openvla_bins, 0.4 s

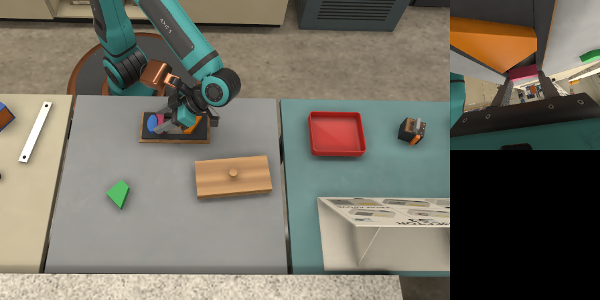R -183 -83 1156, -77 34 54, 0 85 -53, 52. Camera 1050, 3 -44 -90

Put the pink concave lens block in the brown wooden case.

127 130 132 141 128 128 98
